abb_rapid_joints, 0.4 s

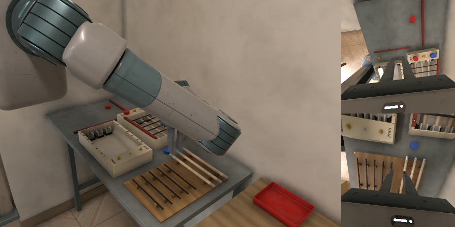R joints 50 28 -77 101 55 -90 -21, 527 -105 102, 0 0 -100, 100 -1 0, 33. L joints 30 64 -38 117 -113 95 -49, 478 419 220, 0 0 -100, 100 1 0, 25. Torso joints 920. Base. Camera -103 -767 725, 60 66 -45, 76 -65 5
T_ROB_R: MoveAbsJ [50.4,27.7,-76.5,100.9,54.9,-90.1,-20.7], vmax, fine, tool0;
T_ROB_R: g_MoveTo 33.0;
T_ROB_L: MoveAbsJ [30.3,63.6,-38.3,116.7,-112.6,95.1,-49.1], vmax, fine, tool0;
T_ROB_L: g_MoveTo 25.3;
Set_torso [919.9];
Set_base [0.0,0.0,0.0];

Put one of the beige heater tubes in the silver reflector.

T_ROB_R: MoveAbsJ [49.6,32.7,-75.7,94.3,56.0,-83.8,-31.1], vmax, fine, tool0;
T_ROB_R: g_MoveTo 30.0;
T_ROB_L: MoveAbsJ [30.3,63.7,-38.3,116.6,-112.6,95.1,-49.1], vmax, fine, tool0;
